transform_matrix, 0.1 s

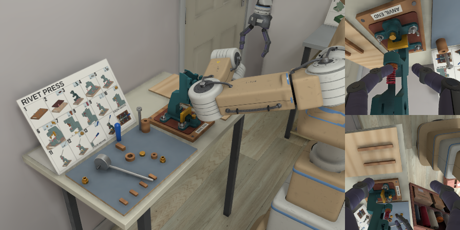R 421 -205 286, 3 18 -98, -99 17 0, 89, tips 0 -53 146, 0 53 146. L 483 99 173, 65 -19 -73, 28 96 0, 29, tips 0 23 146, 0 -22 147. Base. Camera -95 1049 853, 49 -67 -56, -81 -59 0
right matrix: -0.165 -0.986 0.030 0.421 -0.970 0.167 0.176 -0.205 -0.178 0.000 -0.984 0.286; gripper: 0.089; thumb: 0.000 -0.053 0.146; index: 0.000 0.053 0.146
left matrix: -0.704 0.281 0.652 0.483 0.205 0.960 -0.192 0.099 -0.680 -0.001 -0.733 0.173; gripper: 0.029; thumb: 0.000 0.023 0.146; index: 0.000 -0.022 0.147
base: 0.000 0.000 0.000

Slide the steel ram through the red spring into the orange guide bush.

right matrix: -0.165 -0.986 0.029 0.421 -0.971 0.167 0.173 -0.204 -0.175 0.000 -0.985 0.286; gripper: 0.090
left matrix: -0.707 0.282 0.648 0.483 0.205 0.959 -0.193 0.155 -0.677 -0.004 -0.736 0.172; thumb: 0.000 0.024 0.146; index: 0.000 -0.023 0.147
